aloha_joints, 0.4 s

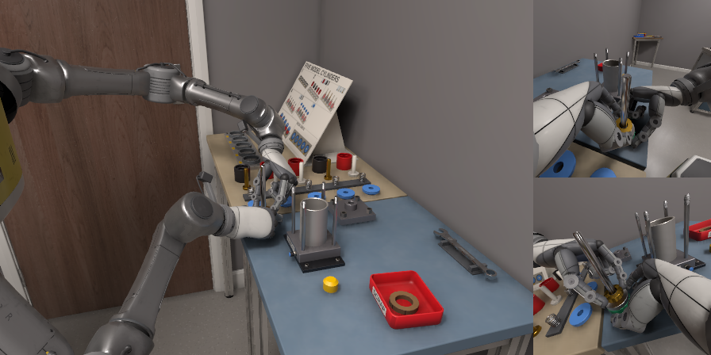R joints 28 22 -55 109 -10 -59 119, 619 51 16, 31 75 -59, 92 -38 0, 26, tips 14 20 134, 17 78 135, 7 48 68, -11 47 60. L joints 67 48 -69 88 122 -50 -8, 621 56 48, -50 -35 -79, -56 83 -1, 17, tips 15 -27 134, 16 -72 135, 7 -49 68, -11 -47 60. Torso joints 651. Base. Camera 444 -740 500, 21 89 -42, 97 -24 -2
[1.168, 0.831, -1.198, 1.541, 2.137, -0.877, -0.137, 0.16, 0.015, -0.027, 0.134, 0.016, -0.072, 0.135, 0.007, -0.049, 0.068, -0.011, -0.047, 0.060, 0.482, 0.379, -0.962, 1.910, -0.175, -1.037, 2.069, 0.25, 0.014, 0.020, 0.134, 0.017, 0.078, 0.135, 0.007, 0.048, 0.068, -0.011, 0.047, 0.060, 0.651, 0.000, 0.000, 0.000]

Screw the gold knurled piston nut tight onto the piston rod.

[1.178, 0.739, -1.137, 1.382, 2.194, -1.100, -0.320, 0.18, 0.015, -0.026, 0.135, 0.016, -0.073, 0.135, 0.007, -0.048, 0.068, -0.011, -0.046, 0.060, 0.480, 0.380, -0.964, 1.908, -0.180, -1.033, 2.068, 0.11, 0.017, 0.045, 0.128, 0.020, 0.052, 0.128, 0.007, 0.048, 0.067, -0.011, 0.047, 0.060, 0.651, 0.000, 0.000, 0.000]
